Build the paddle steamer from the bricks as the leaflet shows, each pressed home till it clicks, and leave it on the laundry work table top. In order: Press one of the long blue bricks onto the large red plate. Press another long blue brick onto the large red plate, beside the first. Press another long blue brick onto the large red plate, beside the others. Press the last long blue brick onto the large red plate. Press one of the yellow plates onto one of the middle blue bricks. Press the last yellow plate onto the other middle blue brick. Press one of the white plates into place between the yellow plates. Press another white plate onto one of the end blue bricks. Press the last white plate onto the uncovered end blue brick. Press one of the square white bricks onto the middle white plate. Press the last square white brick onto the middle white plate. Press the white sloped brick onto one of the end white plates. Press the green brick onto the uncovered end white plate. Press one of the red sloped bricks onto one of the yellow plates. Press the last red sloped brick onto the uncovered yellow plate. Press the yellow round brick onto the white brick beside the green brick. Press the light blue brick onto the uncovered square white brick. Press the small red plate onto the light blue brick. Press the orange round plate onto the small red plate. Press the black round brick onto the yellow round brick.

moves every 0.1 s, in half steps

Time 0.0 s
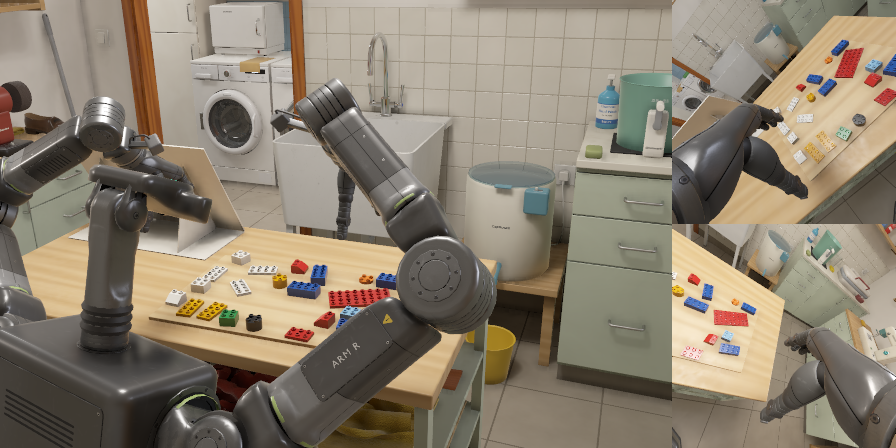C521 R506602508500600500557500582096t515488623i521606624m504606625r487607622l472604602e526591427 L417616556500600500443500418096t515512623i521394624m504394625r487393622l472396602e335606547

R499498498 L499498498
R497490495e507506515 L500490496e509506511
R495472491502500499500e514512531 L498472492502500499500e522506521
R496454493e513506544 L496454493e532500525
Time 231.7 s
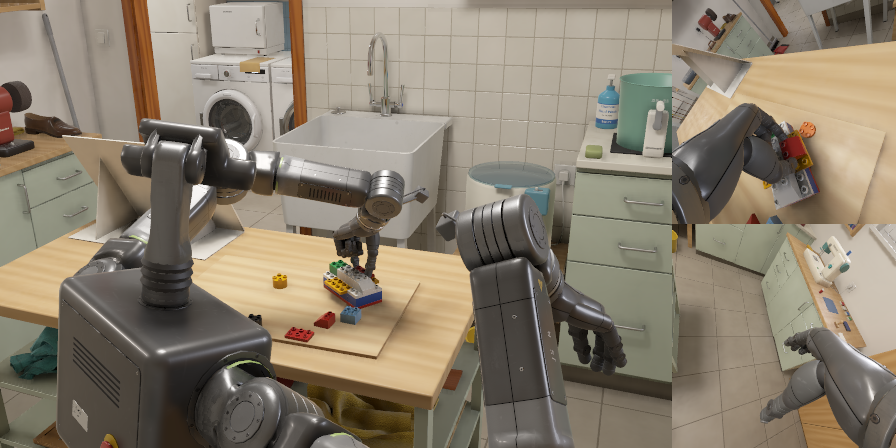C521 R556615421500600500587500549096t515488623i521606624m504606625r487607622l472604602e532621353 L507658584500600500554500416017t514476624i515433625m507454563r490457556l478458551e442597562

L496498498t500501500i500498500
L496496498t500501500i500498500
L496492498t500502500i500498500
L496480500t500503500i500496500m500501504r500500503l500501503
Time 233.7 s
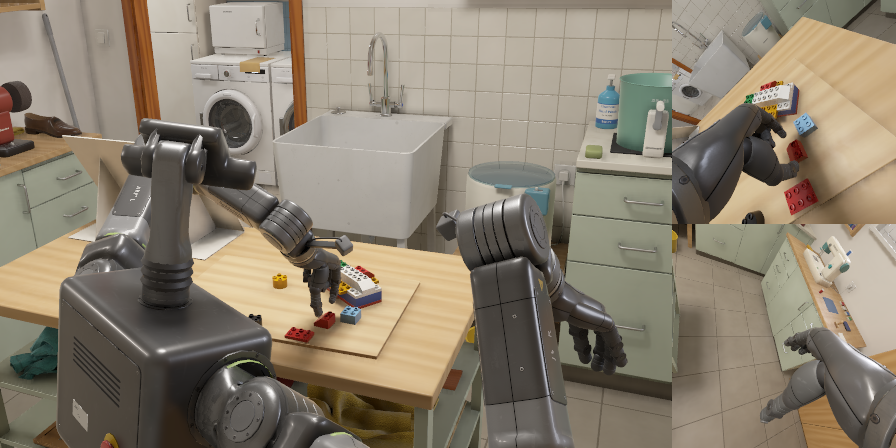C521 R557615421500600500587500549096t515488623i521606624m504606625r487607622l472604602e532621353 L488660549500600500455500411025t515481624i515425625m507456574r490460566l479461559e413592570

L498502500
hold
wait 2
L498512500
L498522500
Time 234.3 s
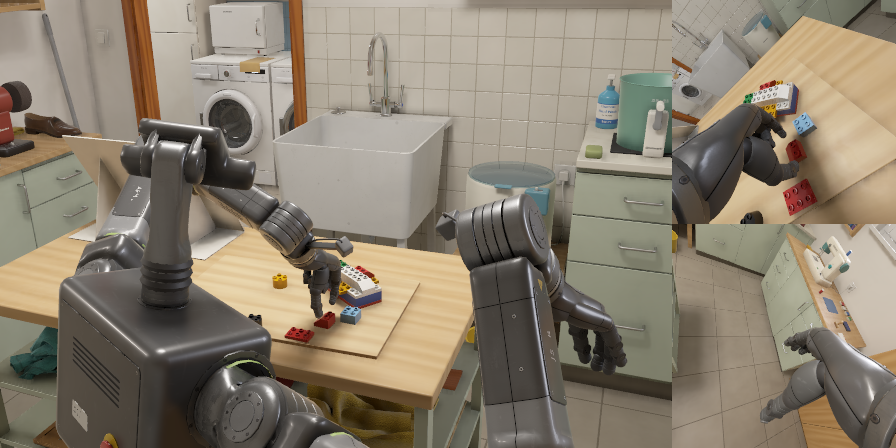C521 R556615420500600500587500549096t515488623i521606624m504606625r487607622l472604602e532621353 L488661549500600500455500410025t515481624i515425625m507456574r490460566l479461559e414593570

L498524502
L498520502t500498500i500502500
Lt500496500i500505500
Lt500496500
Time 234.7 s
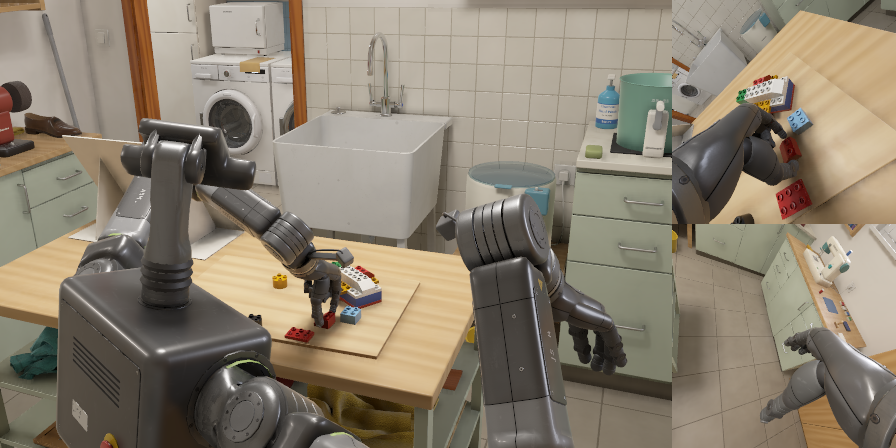C521 R556615421500600500587500549096t515488623i521606624m504606625r487607622l472604602e532621353 L489665549500600500455500411022t515479624i515428625m507456574r490460566l479461559e415595571

Lt500496500i500505500
Lt500497500i500505500
L498500500t500497500i500505500
Lt500498500i501503500
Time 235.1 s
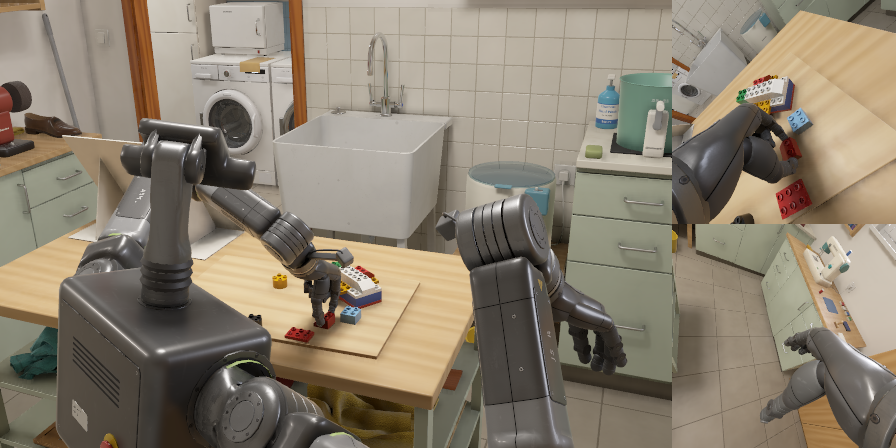C521 R556615420500600500587500549096t515488623i521606624m504606625r487607622l472604602e532621353 L489665549500600500455500411017t515476624i515432626m507456574r490460566l479461559e415595571

Lt501490498i502510497m500500498r500499498l500500498
Lt501482495i502518494m500500497r500500497
Lt502479494i503520493m500500497r500500497l501500497
Lt502479494i503520494m500500497r500500497
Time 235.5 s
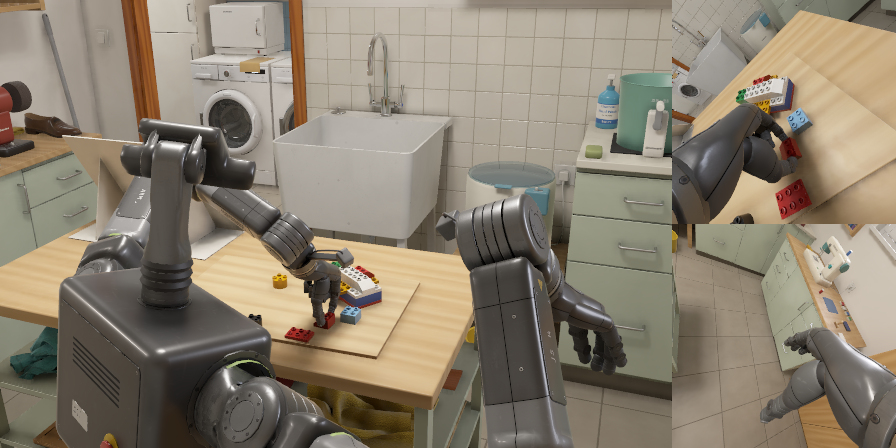C521 R556615420500600500587500549096t515488623i521606624m504606625r487607622l472604602e532621353 L489666549500600500455500411014t515475624i515434625m507456571r490460563l479461557e415595571

Lm500500497r500500497l501499498
Lm500500497r500500497l500500498
Lm500500497r500500497l500500498
hold
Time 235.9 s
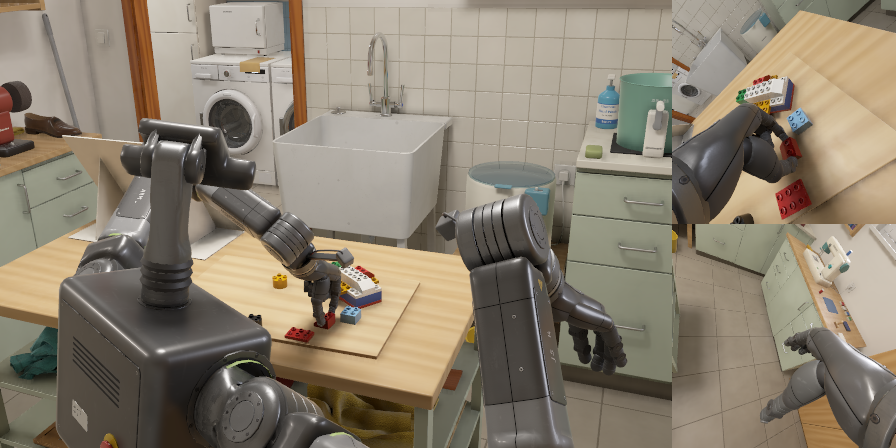C521 R556615420500600500587500549096t515488623i521606624m504606625r487607622l472604602e532621353 L489665549500600500455500411014t515475624i516434625m507456568r490460560l479460555e415595571

Lm500500497r500499497l500499498
hold
hold
Lm500499498r500499499l500499498
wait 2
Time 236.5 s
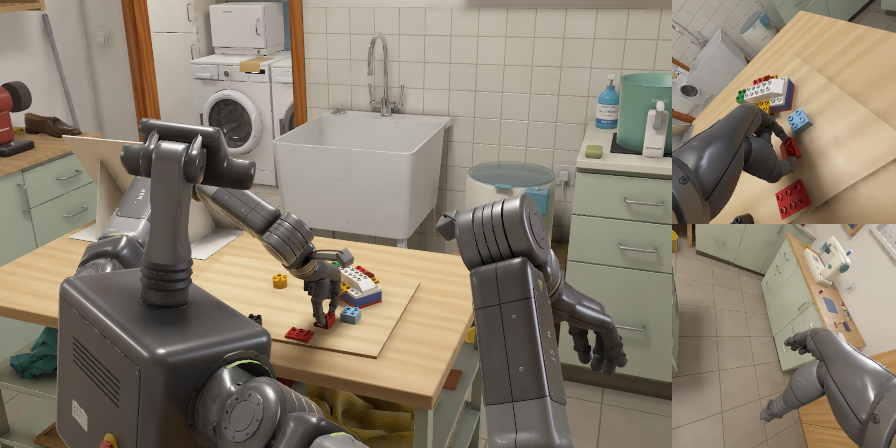C521 R556615420500600500587500549096t515488623i521606624m504606625r487607622l472604602e532621353 L489665549500600500455500411015t515475624i516434625m507455563r490458557l478459551e415595571

L498478500r500498499
L498454500e487476491
L498428500e478464486
L498416504500494498500e478462484
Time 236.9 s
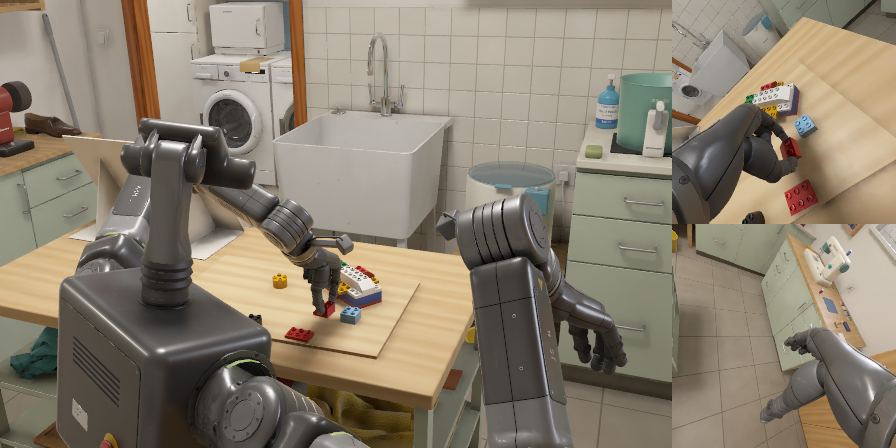C521 R556615421500600500587500549096t515488623i521606624m504606625r487607622l472604602e532621353 L489657549500600500455500410015t515475624i516434625m507455563r490457556l478458551e413590570

L503432528500472498500
L509458551500450500500
L512484561500436500500
L512496561500434500500
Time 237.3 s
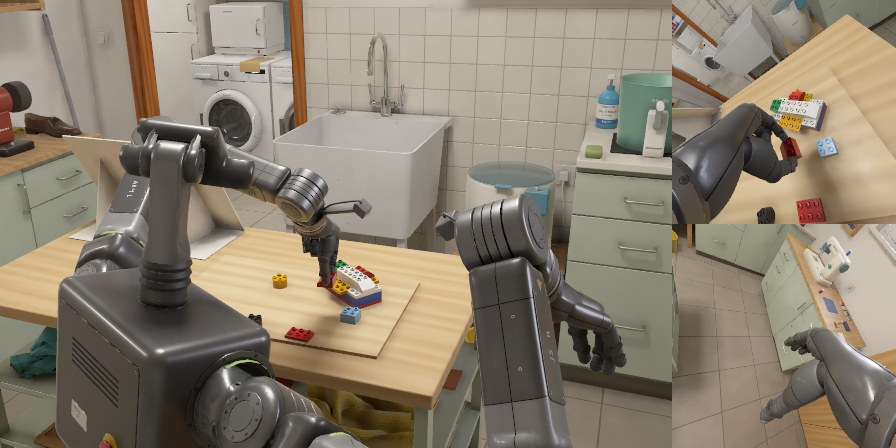C521 R556615420500600500587500549096t515488623i521606624m504606625r487607622l472604602e532621352 L490647558501600500485500401015t515475624i516434625m507455563r490457556l478458551e416586567

L510500559502434500500e549496487
L510498557502434500500e549496485
L509498553502440500500
L507504550502448500500
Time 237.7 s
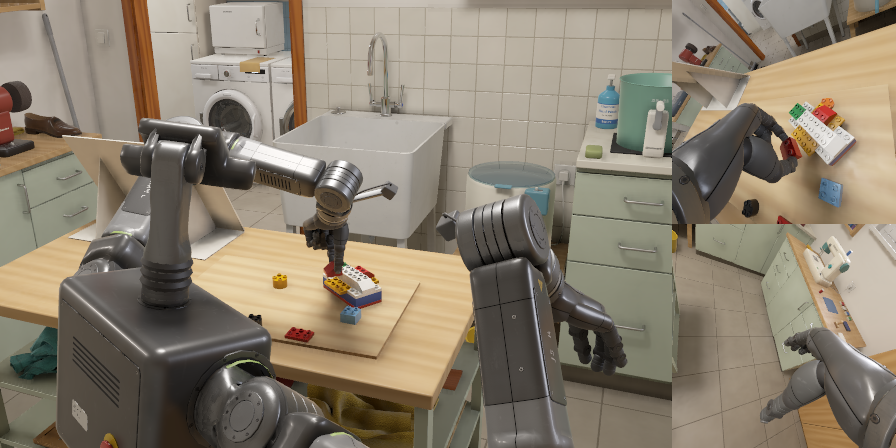C521 R556615420500600500587500549096t515488623i521606624m504606625r487607622l472604602e532621353 L493647570500600500533500405015t515475624i516434625m507455563r490457556l478458551e426587565

L506510540502458500500
L503518530500468500500
L502520518500482500500
L499518506
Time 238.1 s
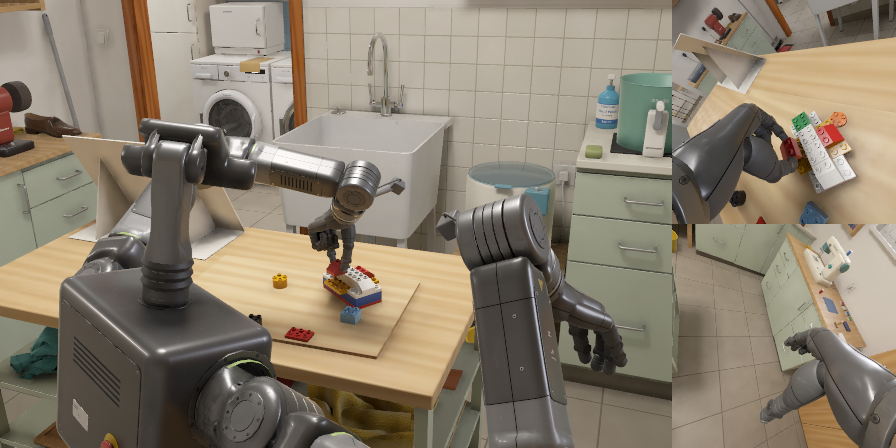C521 R557615421500600500587500549096t515488623i521606624m504606625r487607622l472604602e532621353 L495651577500600501554501416015t515475624i516434625m507455563r490457556l478458551e431590564

L496508500502498500500
Lt503479494
L498498500
hold
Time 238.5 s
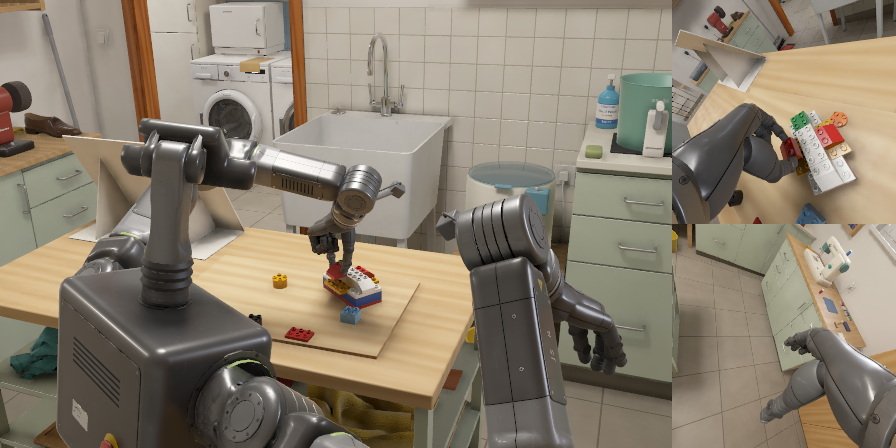C521 R556615420500600500587500549096t515488623i521606624m504606625r487607622l472604602e532621353 L494652577500600502555501417015t516475624i516434625m507455563r490457556l478458551e432590565

hold
hold
L498504498498504500500
L500508500496506500500
L500514500
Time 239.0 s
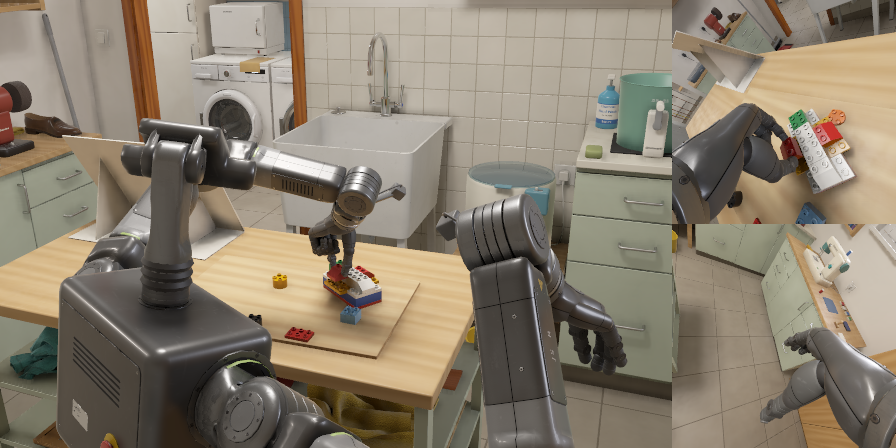C521 R556615420500600500587500549096t515488623i521606624m504606625r487607622l472604602e532621353 L495653577499600500553500415015t516474624i516434625m507455563r490457556l478458551e432591565

L500516500
L500514500
L498510502
Le500496498
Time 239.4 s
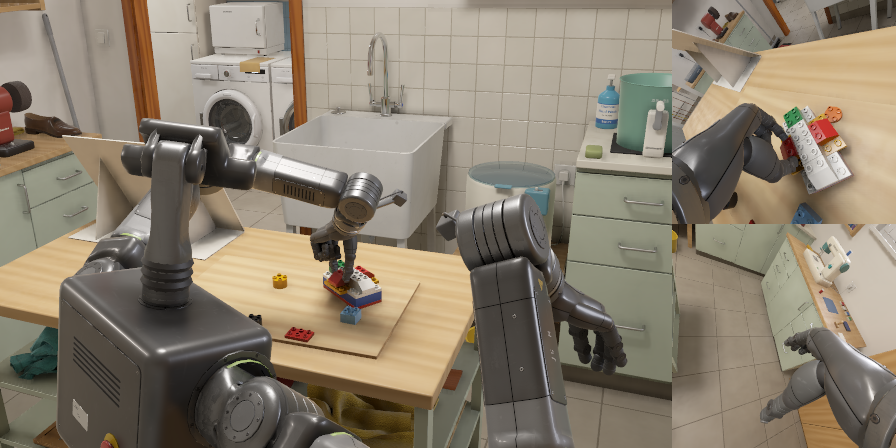C521 R556615421500600500587500549096t515488623i521606624m504606625r487607622l472604602e532621353 L495656577500600500553500415015t516475624i516434625m507455563r490457556l478458551e432593565

hold
hold
hold
hold
L498504500t503474492i504525491
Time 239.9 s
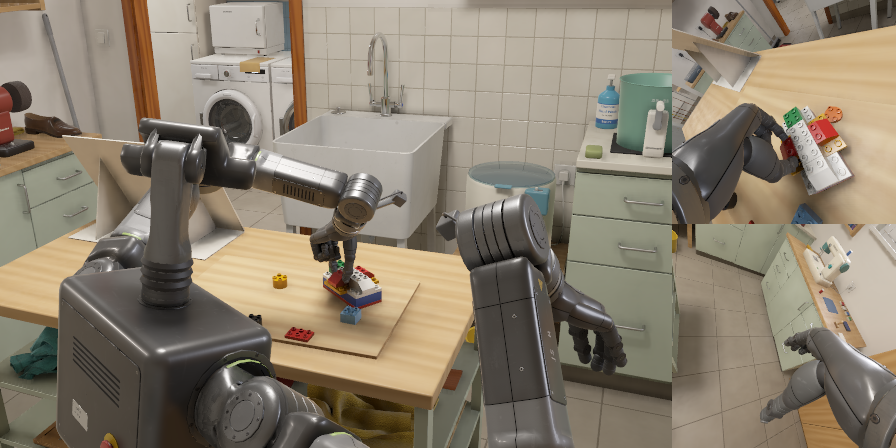C521 R556615421500600500587500549096t515488623i521606624m504606625r487607622l472604602e532621352 L495657577500600500553500415015t516475624i516434625m507455563r490457556l478458551e432592565

L500512500t503473491i504526490
L500516500t503472490i503527489
L500520502i502528489
L498518502
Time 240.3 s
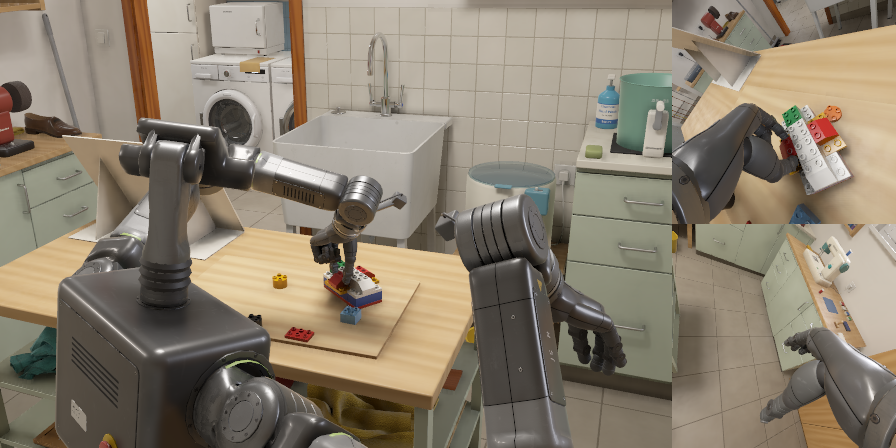C521 R556615420500600501587500549096t515488623i521606624m504606625r487607622l472604602e532621352 L495658577500600500553500415014t517474624i517434625m507455563r490457556l478458551e433593565

L498518502
L498520500i495528488
Lt499472491i493526489
L498520500
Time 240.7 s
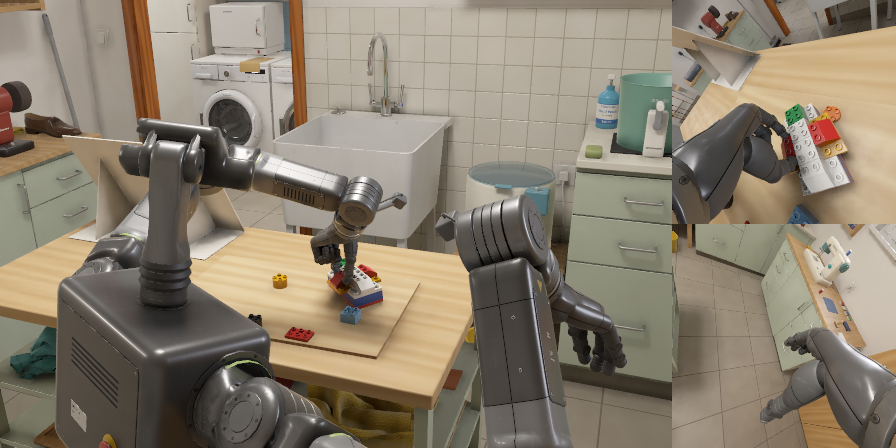C521 R556615420500600501587500549096t515488623i521606624m504606625r487607622l472604602e532621352 L496658577501600501553500415014t513473623i516433625m507455563r490457556l478458551e433593565

L496520500498502502500
hold
hold
hold
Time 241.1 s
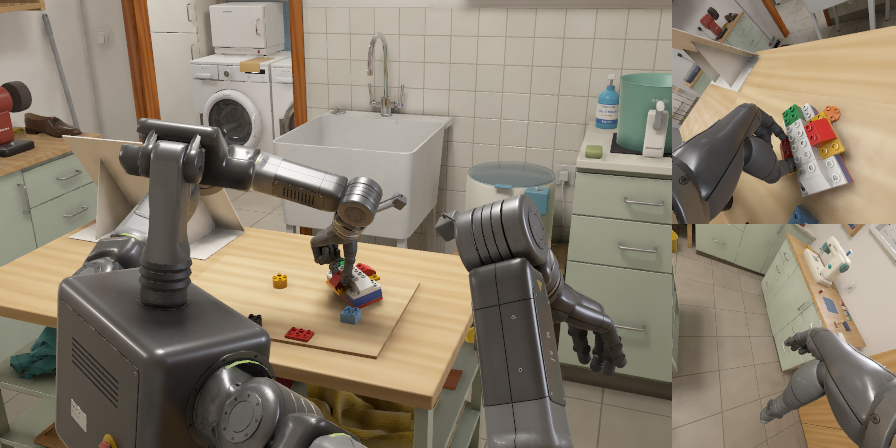C521 R556615420500600500587500549096t515488623i521606624m504606625r487607622l472604602e532621353 L496658577501600501552501415014t512474624i515434625m507455563r490457556l478458551e433593565

L498514500
L498508500
L496504498
L496500498
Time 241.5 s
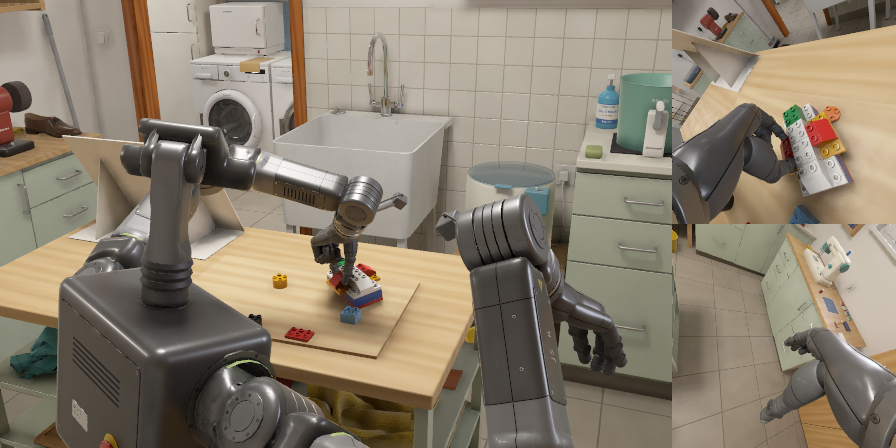C521 R556615421500600500587500549096t515488623i521606624m504606625r487607622l472604602e532621353 L496658577500600501552500415014t513474624i515434625m507455563r490457556l478458551e433593565

L496494498
L496486498t503472490
L498472500
L500460500500502500500
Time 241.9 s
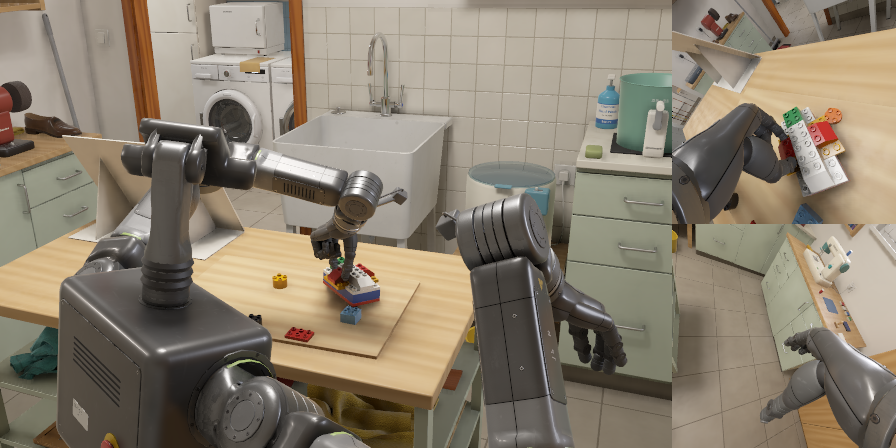C521 R556615421500600500587500549096t515488623i521606624m504606625r487607622l472604602e532621353 L496655577500600500552500415014t513474624i515434625m507455563r490457556l478458551e432592565

L509448493500508500500
L524444483500520498500
L551460469500538498500e520478478
L574482458502554500500e534488476
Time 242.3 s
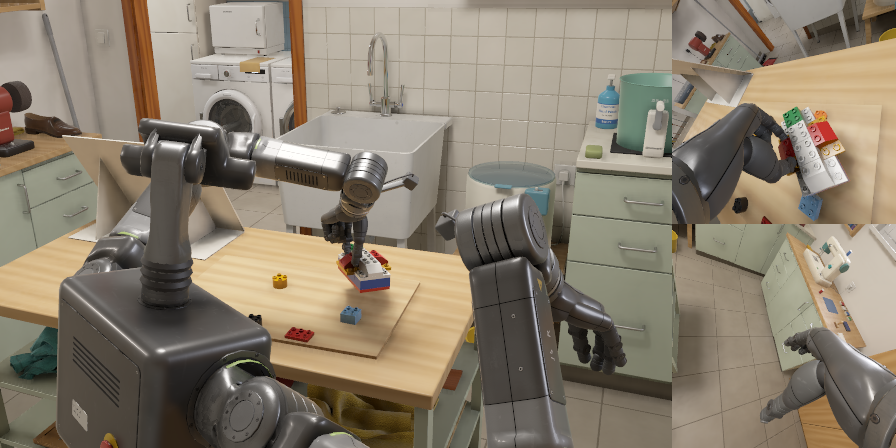C521 R556615421500600500587500549096t515488623i521606624m504606625r487607622l472604602e532621353 L504645572500600500534500406014t513474624i515434625m507455563r490457556l478458551e434588562

L584494453502564500500e536494478
L580498454500564498500
L576498454500564498500
L576502456500562496500
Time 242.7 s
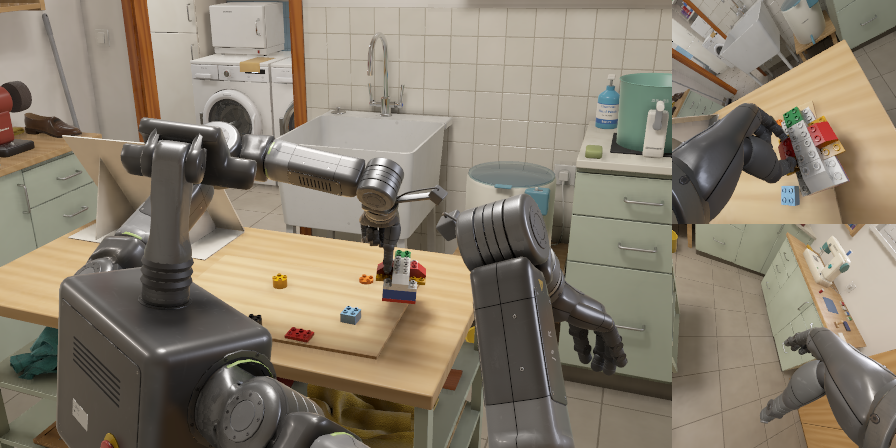C521 R557615420500600500587500549096t515488623i521606624m504606625r487607622l472604602e532621352 L519645564499600501493501400014t513474624i515434625m507455563r490457556l478458551e441588558

L570516459500556496500
L559534466500546498500
L534546480500528498500e518522500
L512550495
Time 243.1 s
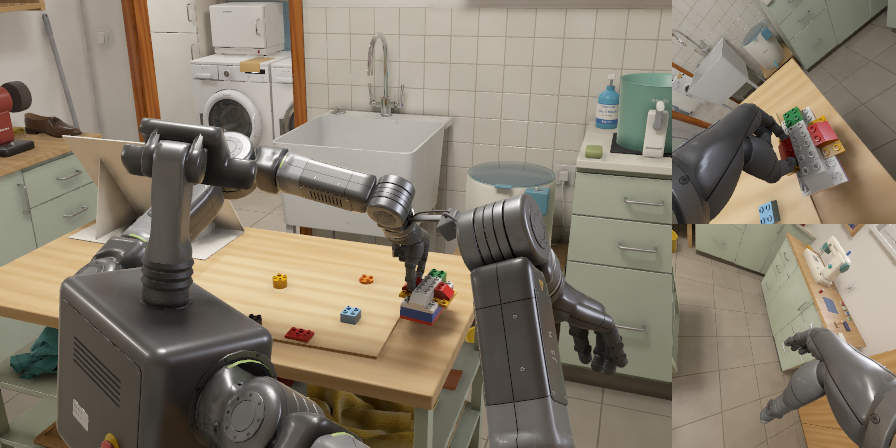C521 R557615421500600500587500549096t515488623i521606624m504606625r487607622l472604602e532621353 L532652557500600501461501408014t513474624i515434625m507455563r490457556l478458551e446592557

L498538500500502498500
L496524500
L496510500
hold
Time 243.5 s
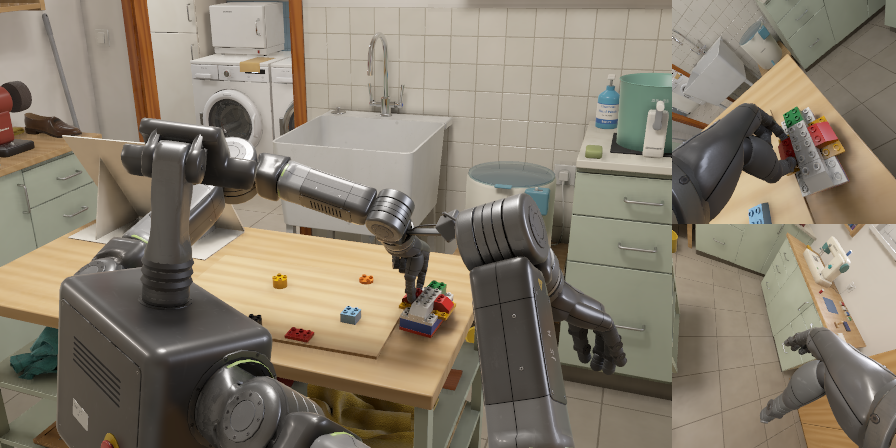C521 R556615421500600500587500549096t515488623i521606624m504606625r487607622l472604602e532621353 L532658557501600500460501408014t513474624i515434625m507455563r490457556l478458551e447595558

hold
hold
L496500500
L496504500500500498500t503472490i505528489
L498508500
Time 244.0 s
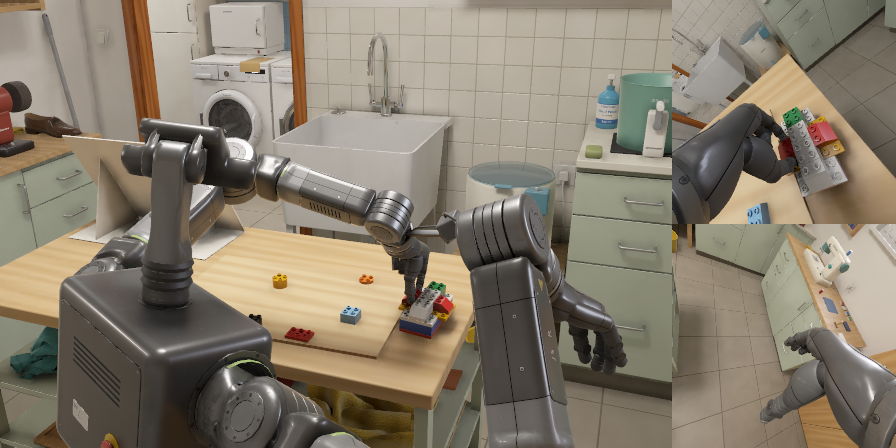C521 R556615421500600500587500549096t515488623i521606624m504606625r487607622l472604602e532621353 L532659557501600500460501408014t513474624i515434625m507455563r490457556l478458551e447595559

L498506500
L498504500
L498502500
L496502500
hold
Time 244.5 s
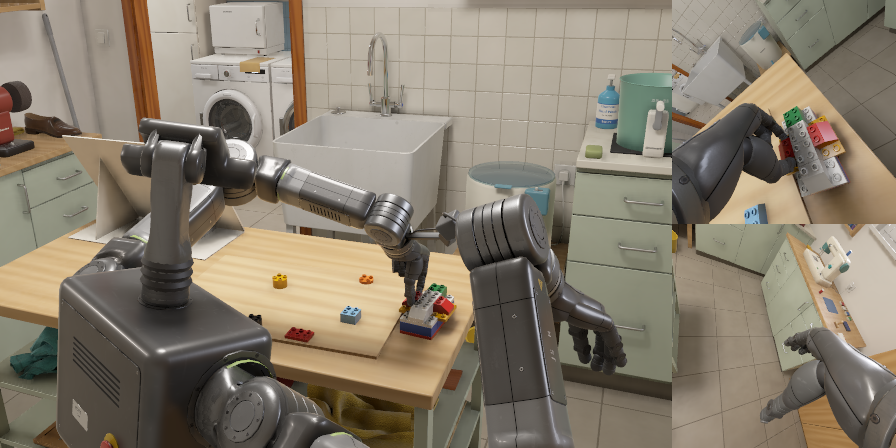C521 R556615420500600500587500549096t515488623i521606624m504606625r487607622l472604602e532621353 L532660557502600500460501408014t512474624i515434625m507455563r490457556l478458551e447596559

hold
L498500500t502486497i502515496
Lt500500501i500501500
L496498498498508502500t500501500i500499500
L496500498498514504500t503493499i500503499m499501511r500503510l501503509
L496500500498512502500t504484497i502514497m499501509r500503508l501502507
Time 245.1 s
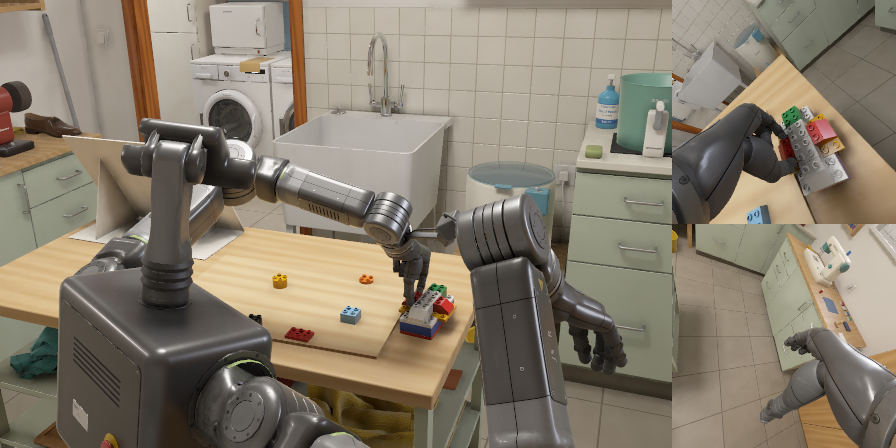C521 R557615421500600500587500549096t515488623i521606624m504606625r487607622l472604602e532621353 L532660556500600500456500410016t513475624i515432625m507456566r490458558l478460553e446596560

L496498500t504476493i504523493m500500503r500501503l500500503
Lt503474492i504526491m500500497r500500497l501499498
Lt502474492
Li503525491m500500497r500500497l500499498
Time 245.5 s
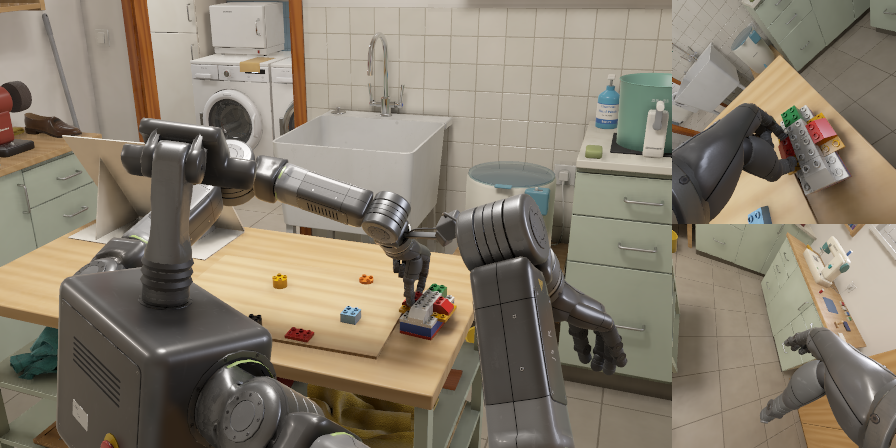C521 R557615421500600500587500549096t515488623i521606624m504606625r487607622l472604602e532621353 L532660556500600499454499411013t514473624i515433625m506457568r490460560l479460555e446596560

Lm500500497l500500498
Lm500500497r500499497l500500498
hold
L496496500m500499498r499499498l500499498
L496480500
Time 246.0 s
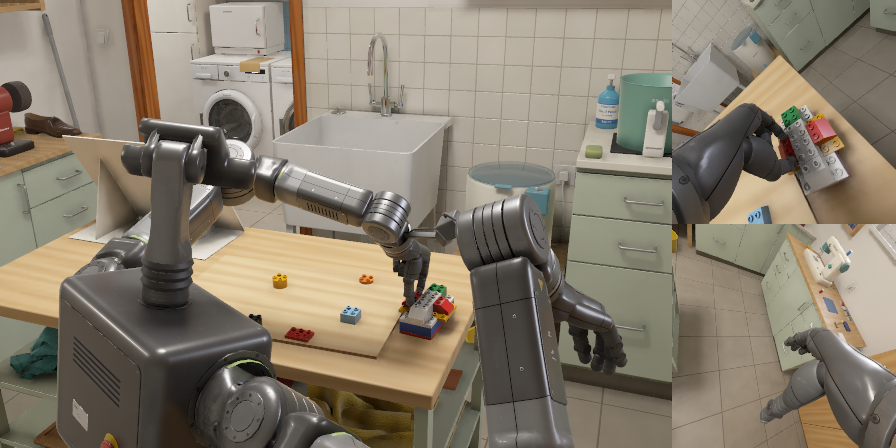C521 R556615421500600500587500549096t515488623i521606624m504606625r487607622l472604602e532621353 L532660556500600499454499411014t514473624i515433625m506456564r490459557l479459552e446596560

L496458500
L490436503t502474491m500499499r500499499l500499499
L479426506500498500500e474464497
L444444518500496500500e447468513
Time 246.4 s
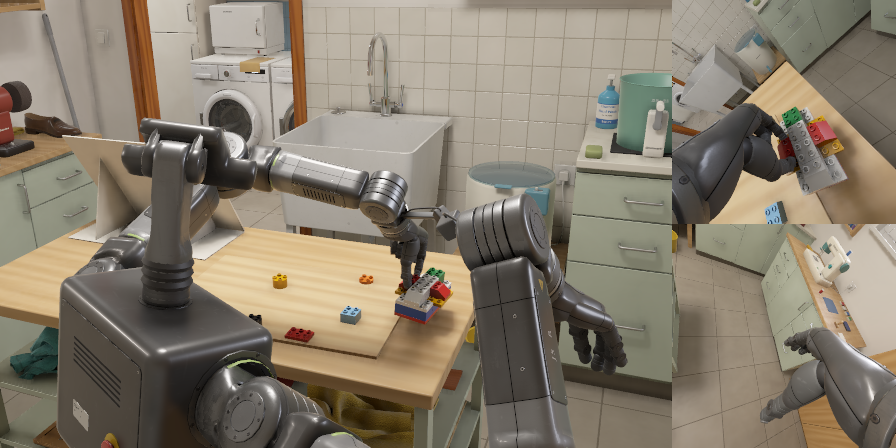C521 R557615421500600500587500549096t515488623i521606624m504606625r487607622l472604602e532621353 L530649557500600499454499411014t513473624i515433625m506455563r490458556l478458551e442591560

L407470532500496500500e417480533
L387490540500496500500e398492540
L387496539500494500500e401500534
L389498537500494500500e399508530
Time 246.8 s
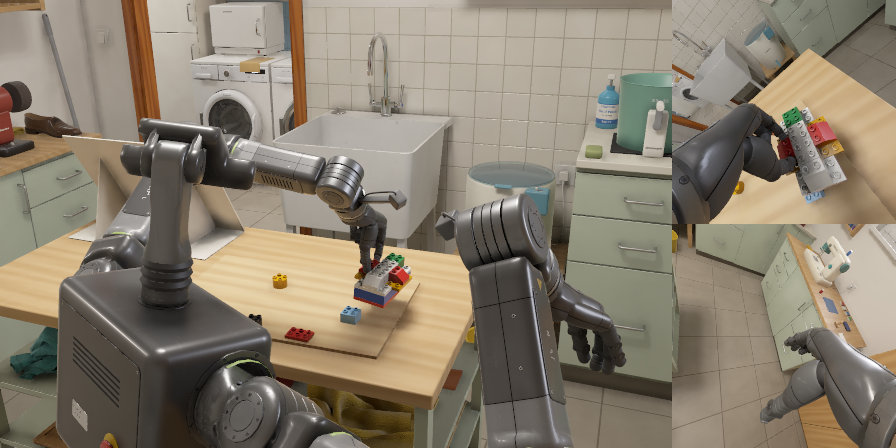C521 R556615421500600500587500549096t515488623i521606624m504606625r487607622l472604602e532621353 L509645564500600500457500410014t512473624i515433625m506455562r490458556l478458551e422589567

L389498535500494500500e396514525
L389498535500494500500e391520519
L389500537500494502500t502475492r500499500e393526513
L403512532498496502500e404530508
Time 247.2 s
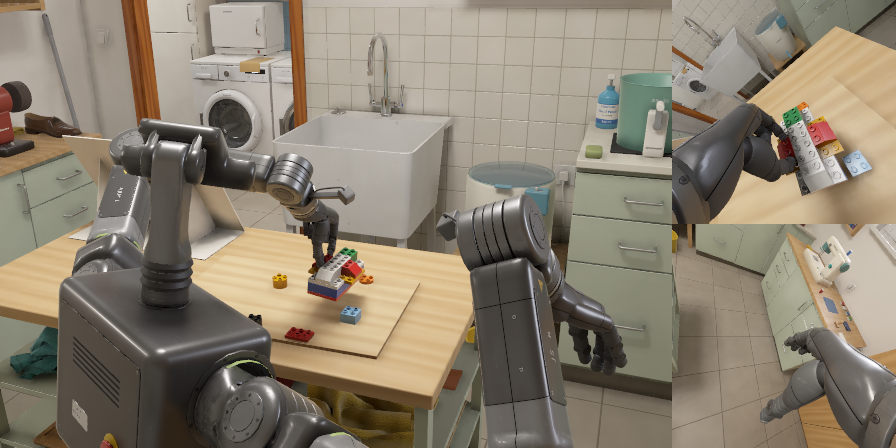C521 R556615421500600500587500549096t515488623i521606624m504606625r487607622l472604602e532621353 L486645572500600500461500408014t512473624i515433625m506455562r490457556l478458551e399593571

L422526526498496502500
L455538515
L482544506
L496536500
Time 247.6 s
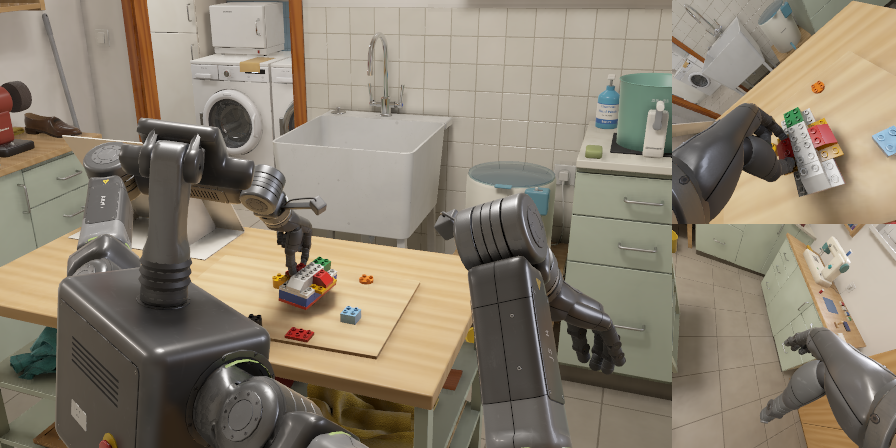C521 R556615421500600500587500549096t515488623i521606624m504606625r487607622l472604602e532621352 L475653576500600499463499407014t510473624i515433625m506455562r490457556l478458551e389600573

L500522500
hold
L498500500
hold
